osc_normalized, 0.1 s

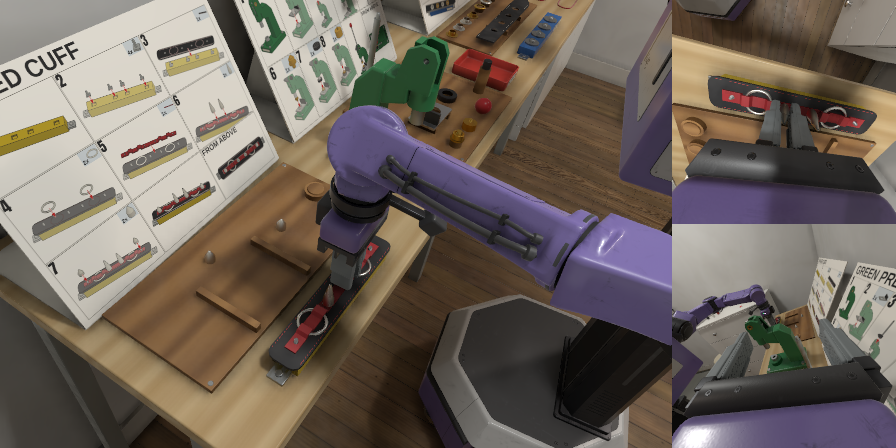R 563 -84 276, 2 100 -7, 98 -3 -22, 94. L 421 441 51, 0 0 -100, 7 100 0, 14. Camera 303 857 574, 23 -67 -71, -91 -41 10

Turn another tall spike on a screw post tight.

[0.000, 0.000, 0.000, 0.000, 0.000, 0.000, -1.00, 0.000, 0.000, 0.000, 0.000, 0.000, -0.159, 1.00]
